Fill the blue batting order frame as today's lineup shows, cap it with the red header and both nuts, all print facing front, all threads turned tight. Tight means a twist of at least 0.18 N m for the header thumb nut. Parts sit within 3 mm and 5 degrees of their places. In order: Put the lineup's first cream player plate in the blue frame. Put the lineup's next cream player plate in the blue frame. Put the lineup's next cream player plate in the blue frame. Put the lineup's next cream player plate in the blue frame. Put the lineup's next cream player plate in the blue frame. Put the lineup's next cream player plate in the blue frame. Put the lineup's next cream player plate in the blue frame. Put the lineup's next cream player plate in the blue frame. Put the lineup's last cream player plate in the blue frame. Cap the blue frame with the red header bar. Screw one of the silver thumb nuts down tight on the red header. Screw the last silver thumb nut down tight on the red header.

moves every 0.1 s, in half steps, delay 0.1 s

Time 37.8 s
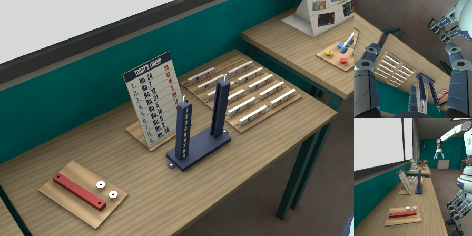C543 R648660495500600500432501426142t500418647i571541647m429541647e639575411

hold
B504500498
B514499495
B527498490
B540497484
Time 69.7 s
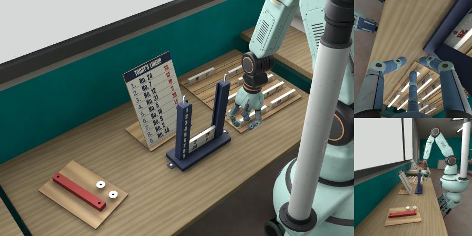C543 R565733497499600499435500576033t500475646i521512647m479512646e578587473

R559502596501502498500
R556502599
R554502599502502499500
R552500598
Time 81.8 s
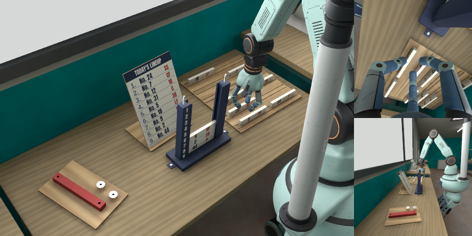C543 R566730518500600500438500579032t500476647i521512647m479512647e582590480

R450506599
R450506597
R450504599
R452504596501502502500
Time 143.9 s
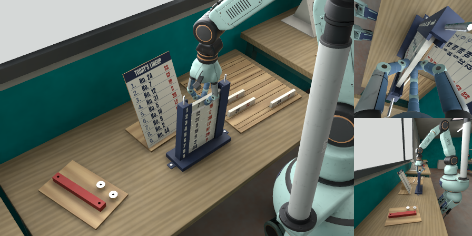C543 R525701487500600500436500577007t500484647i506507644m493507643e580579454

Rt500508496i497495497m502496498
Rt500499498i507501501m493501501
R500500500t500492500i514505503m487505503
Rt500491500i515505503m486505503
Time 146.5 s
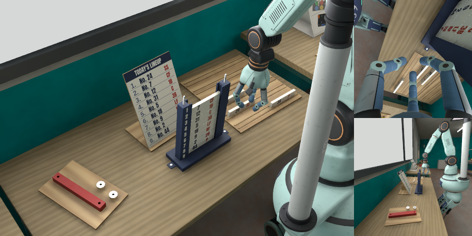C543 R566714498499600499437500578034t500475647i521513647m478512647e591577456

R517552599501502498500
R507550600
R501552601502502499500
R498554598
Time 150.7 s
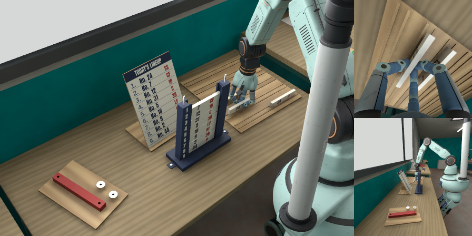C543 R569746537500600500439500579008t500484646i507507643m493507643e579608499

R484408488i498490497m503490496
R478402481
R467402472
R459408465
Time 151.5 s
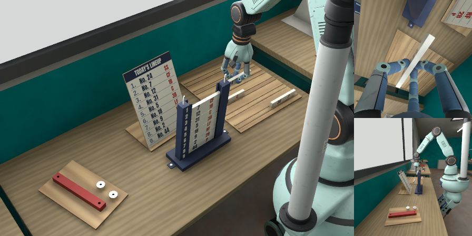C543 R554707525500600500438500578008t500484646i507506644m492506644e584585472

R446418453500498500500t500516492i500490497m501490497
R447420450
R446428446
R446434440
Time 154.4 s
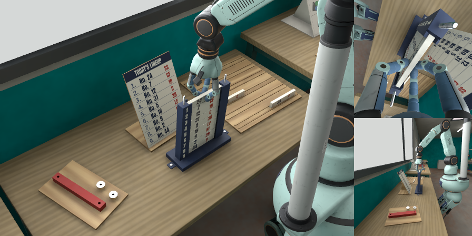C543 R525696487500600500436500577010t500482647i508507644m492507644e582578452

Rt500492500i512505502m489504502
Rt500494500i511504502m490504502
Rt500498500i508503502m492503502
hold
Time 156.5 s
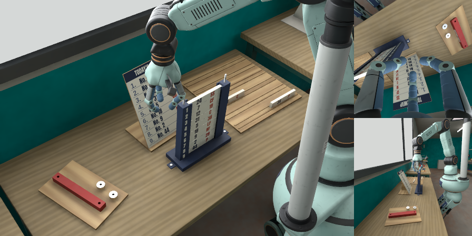C543 R491686460500600500402500519037t500473647i523513647m477513647e569582447

R422566465501450502500
R423570467501448502500
R425570467499448502500m499501500
R425570467499448502500
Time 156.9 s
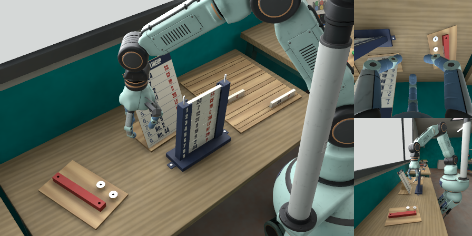C543 R475700452500600500402500481053t500465647i530517647m470517647e552592446

R425570467501448502500
R425570469501450502500
R423570467501450502500
R423570469501448502500
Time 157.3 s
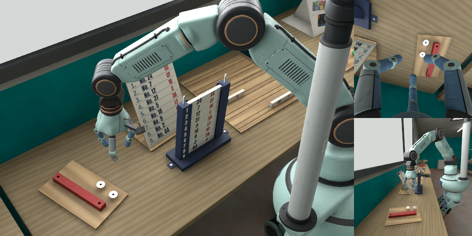C543 R458715445500600500416500445054t500465647i530517647m470517647e536608443

R425572469499448502500
R428572470499452502500
R437574476501470502500
R451576480
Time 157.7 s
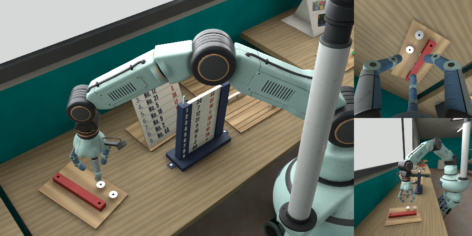C543 R442731438500600500441500419054t500465647i530517647m470517647e523629438

R472558489
R489538497
R496516501
R498506501
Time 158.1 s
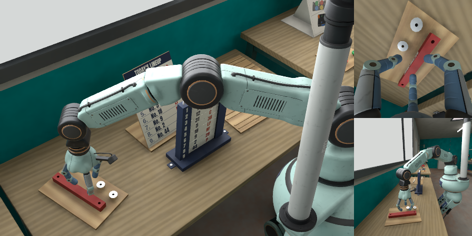C543 R437742435500600500443500418054t500465647i530517647m470517647e517644435

hold
hold
hold
R491506496
R479512491500498500500
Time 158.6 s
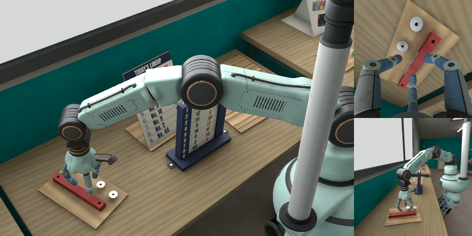C543 R437742435500600500443500418054t500465647i530517647m470517647e517645435

R472526487499496498500
R469534486
R481536491
R493530496
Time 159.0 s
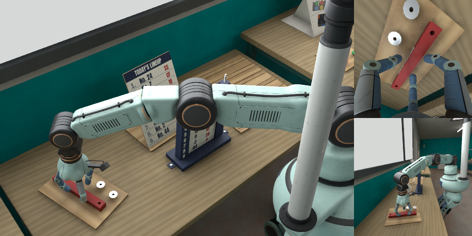C543 R431748432501600500444500417054t500465647i530517647m470517647e515660433

R498516501
hold
hold
Rt500506500i495497500m505497500
Rt500512500i490494500m511494500
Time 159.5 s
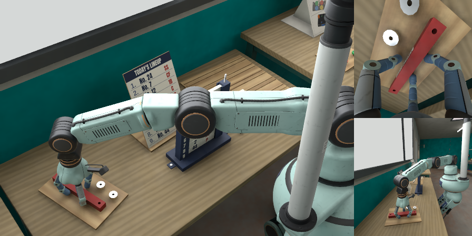C543 R431751432500600500444500417054t500465647i530517647m470517647e515666432

Rt500512500i490494500
Rt500502499i497498499m503498499
Rt500504498i494497497m505496497
Rt500508497i491494496m508494496
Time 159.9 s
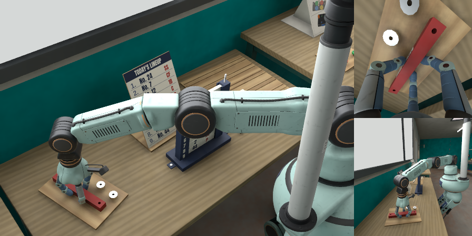C543 R431751432500600500444500417036t500474647i522513647m478513647e515666432

Rt500509497i490494496m510494496
Rt500509497i493494497
Rt500510497m506494498
Rt500510496i497494498m503494498
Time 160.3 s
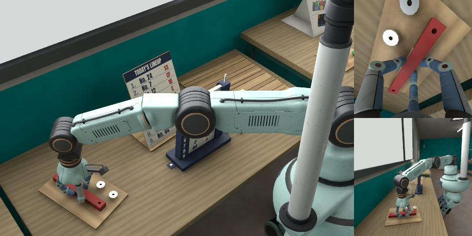C543 R431751432500600500444500417028t500474646i517512645m484512645e515666432

Rt500509497i495495498m505495498
R500498500
R500486500
R502470501500502500500
R509442504500516500500
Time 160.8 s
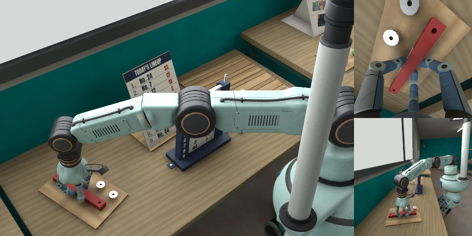C543 R431750432500600500444500417027t500475646i516512644m485512645e515665432

R517420508500530500500
R533410516500538500500i497494498m503494498
R550408524500540500500
R559408527500542500500
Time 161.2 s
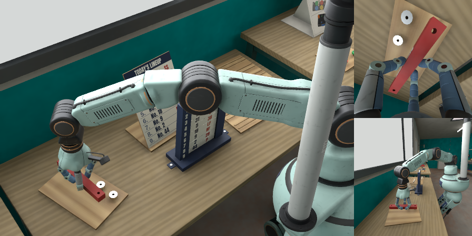C543 R434735434500600500429500430027t500475646i515512644m485512645e517644435

R561410527499544498500
R561410527501544498500
R559412527501542498500
R560408529499542498500
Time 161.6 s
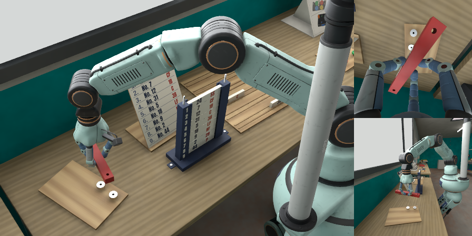C543 R447715440499600500410499456027t500474647i515512644m485512645e528618439

R562410531499542498500
R565414534499544498500
R570422535499544498500
R575432540499542498500i497494498m502493498
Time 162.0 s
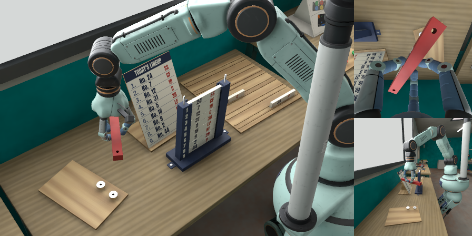C543 R461696447499600500401499487027t500474647i515512644m485512645e542600443

R581440546501542498500
R587454553501544498500
R588468555499544498500i496495498m504495498
R591476558499544498500
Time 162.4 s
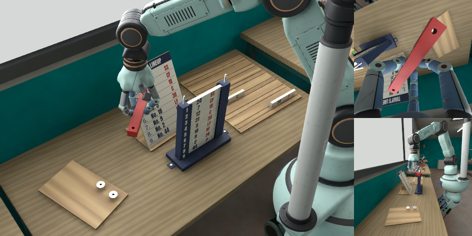C543 R478683457499600501402499519026t500474647i515512644m485511645e559587446

R593482560499542498500
R594486562499542498500
R593488560501542498500
R591488560501544498500
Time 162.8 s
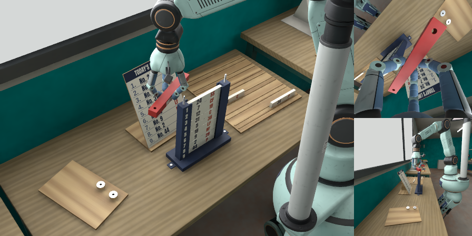C543 R499679470499600500413499549026t500474647i515512644m485512645e575580448

R589488559501542498500
R581492553499534498500
R565500542499524498500
R541512528501512498500
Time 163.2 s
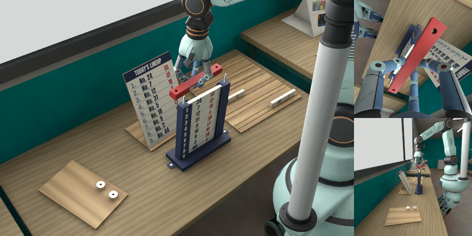C543 R518677482499600500432500573026t500474647i515512644m485512645e588575447

R518520514501504498500
R504514505
R501506502
hold
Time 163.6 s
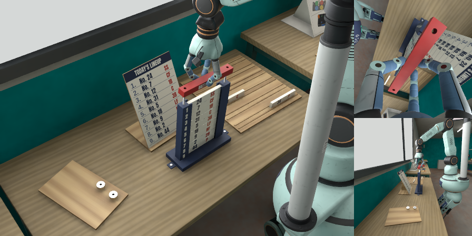C543 R523679486500600500436500577026t500474647i515512644m485512645e590575448

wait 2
R499502498i498494498m504495497
R498502499497498497500
R498504499495498495500
R498508499i496495498m503495498
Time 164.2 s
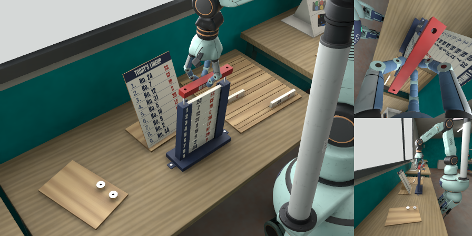C543 R523680486501600500435501576026t500474647i515511644m486512644e589575448

R499510498
R500512500
R500512500
R500512500
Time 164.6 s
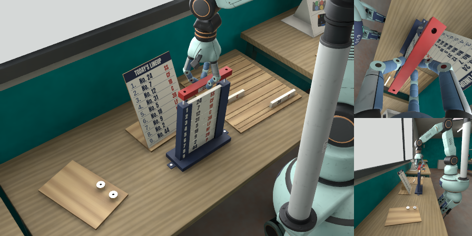C543 R523682486502600498435503576026t500474647i515512644m486512644e587576449

R500510500
R500510500
R500510500
R500512500
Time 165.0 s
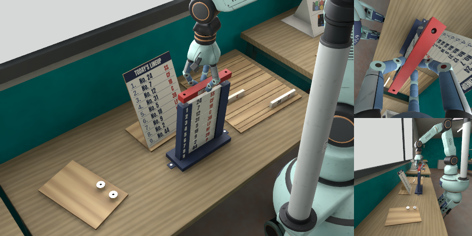C543 R523685486502600498435503576026t500474647i515512644m486512644e586577450

R500512500
R500510500
R500510500
R500510500
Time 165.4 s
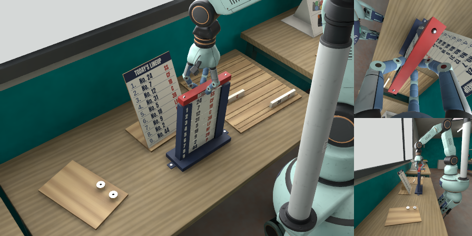C543 R523687486502600498435503576026t500474647i515512644m486512644e585577450

R500512500
R500510500
hold
hold
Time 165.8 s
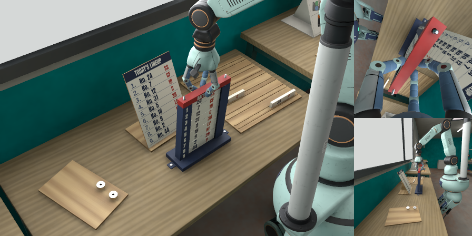C543 R523689486502600498435503576026t500474647i515512644m486512644e583577451

R500502500t500506498i498497499m502497499
Rt500501500i500499500m500499500
Rt500498500i501501500m499501500
Rt500496500i504502500m497502500
Rt500494500i508504501m492504501
Rt500493500i512504502m488504502
Rt500496500m489503502
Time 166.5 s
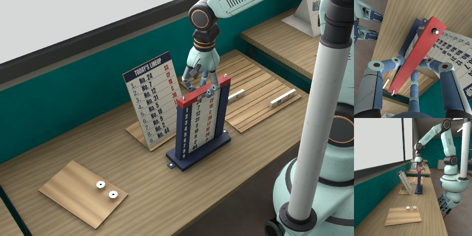C543 R523690486502600498435503576033t500470647i518514645m483514644e583577451

Rt500499500i507501501
hold
Rm498500500
R500496500i501500500
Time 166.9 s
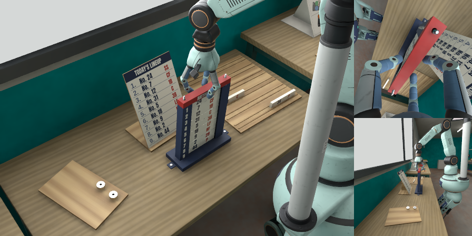C543 R523690486502600498435503576049t500467647i527516646m473517646e583577451

R500484500
R495468497500498500500
R481458484500492500500
R462458469498482501500t500502499
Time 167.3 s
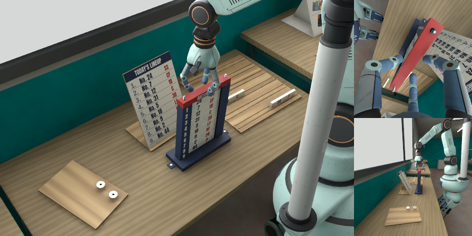C543 R523686485502600498435503576049t500467647i528516646m472516646e585577450

R437470451498462501500t500505499i495497499m504497499
R421486439499444502500t500502500i499500500m500499500
R413498432499434502500t500503499i496498499m504498499
R413510432499434502500t500499500i501500500m500500501
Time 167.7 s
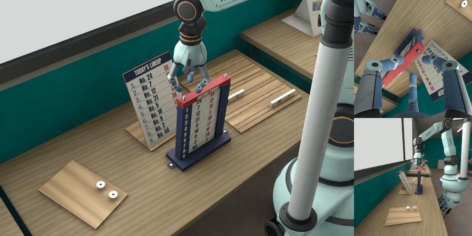C543 R510679475502600498417503555044t500470646i526515646m474515646e581578449

R416526434499434502500t500503499i496497499m504498499
R419542437499434502500t500504499i496497499m504498499
R426558441499432502500t500502500i498499500m502499500
R433570446499434502500t500497501i503502501m497502501
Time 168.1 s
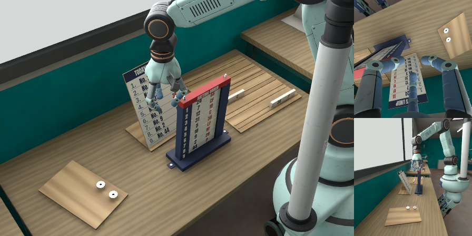C543 R492684461503600499400503509039t500472646i523513645m476514645e567583447

R439580450499434504500t500494501i506504501m494503501
R444586453499434504500m495503501
R447588457499434502500
R447590457499434502500
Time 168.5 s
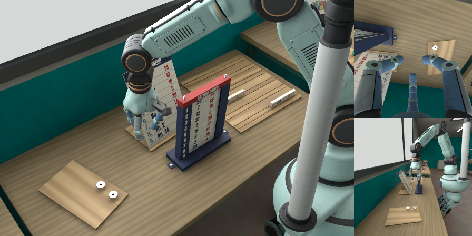C543 R478701450502600500409502459047t500468646i527516646m473516646e551593445

R445588457499434502500
R445588457499434504500
R447590457501434504500
R452588459501442502500
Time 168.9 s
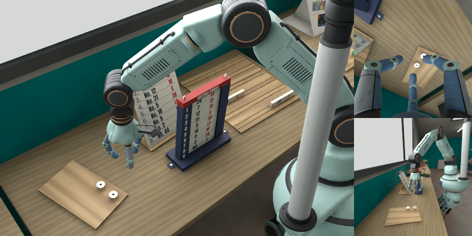C543 R466721440501600500440501420049t500467646i528517646m472516647e536607441

R458588466501464502500
R468582475499486502500
R482560486
R493534496501500502500
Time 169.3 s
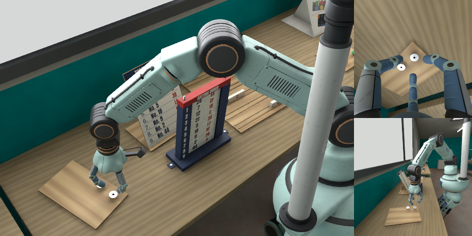C543 R457740432501600500466501406049t500467646i528517646m472517647e525623436

R498516501
hold
hold
hold
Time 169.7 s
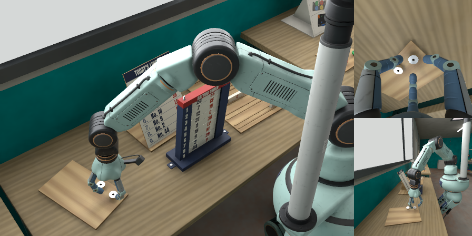C543 R456744432500600501466501406049t500467646i528517646m472517647e523627436

hold
R502514499m501499500
R504528499t500503499i496497499m505497498
R502534499t500504500i497498500m503498500
R500532500t500502500m503498499
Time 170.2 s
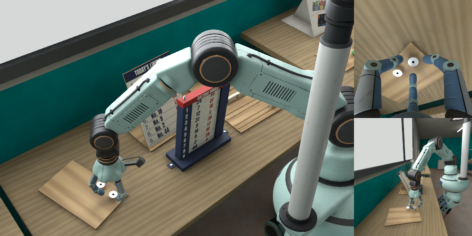C543 R457747432500600500466501406048t500468646i528516646m473516646e523628436

R500520500t500502501m500500501
R500506500t500502500i497498500m503498500
Rt500499500i501500500m499501500
Rt500503499i496498499m504498499
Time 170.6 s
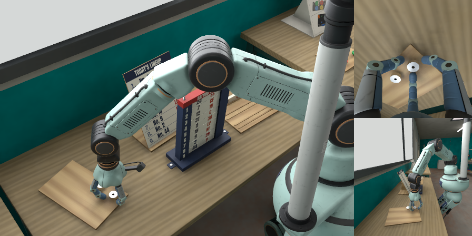C543 R457752432500600500466501406040t500471646i525514646m476514646e521631435

Rt500504500i497498500m503498500
Rt500506500
Rt500502499i496498499m503498499
Rt500503501i498499501m503499501
Rt500503501i497499501m503498501
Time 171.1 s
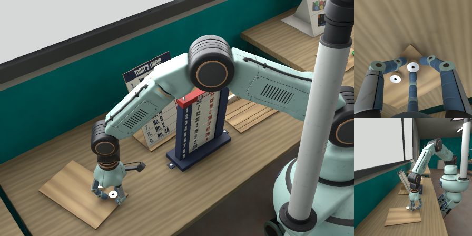C543 R457752432500600500466501406033t500476646i521512646m479512646e521631435

Ri498499501
Rt500502500m501499500
Rt500504498i495497498m505497498
Rt500508497i491495496m510495496
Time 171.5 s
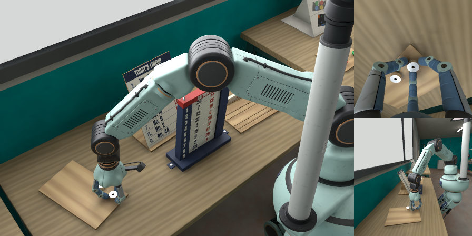C543 R457752432500600500466501406027t500479647i519511647m481511647e521631435

Rt500509497i489494495m512493495
Rt500508497
hold
Rm509495495
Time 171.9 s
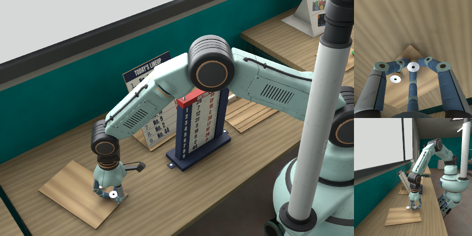C543 R457752432500600500466501406021t500482646i517510646m484509646e521631435

hold
R500498500t500506497
R500486500
R502470499500498500500
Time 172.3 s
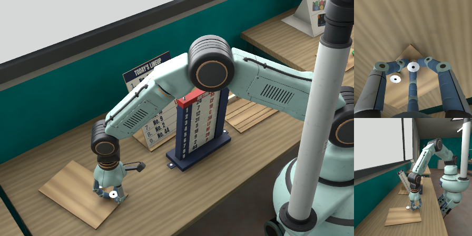C543 R457752432500600500466501406021t500482646i517510646m484509646e521631435

R509446504500492500500
R519424509500488500500
R536414517500484500500
R552412525499480498500
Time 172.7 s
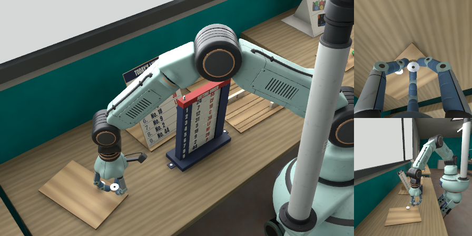C543 R459741432500600501470500405021t500482646i517509646m485509646e526622436

R564416530499480498500
R567418532499480498500
R567416532499480498500
R564418530499480498500
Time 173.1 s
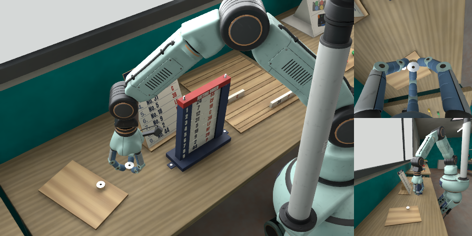C543 R472722438500600500485500401021t500482646i517509646m485509646e539604440

R567418532500480500500
R567416532499480498500
R567418532499482498500
R567420533499482498500
